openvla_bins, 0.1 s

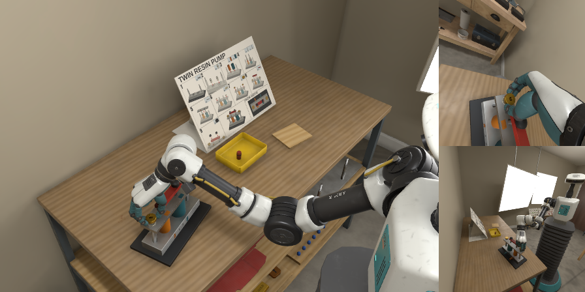R -186 195 1156, 0 75 66, -92 26 -30, 23, tips 14 27 124, 24 65 126, 6 66 125, -10 43 56, -22 42 51. Base. Camera 1061, 0 -75 -66

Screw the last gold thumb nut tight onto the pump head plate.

128 128 128 128 140 139 22 128 128 128 128 128 128 128 128 128 128 128 128 128 128 128 128 128 128
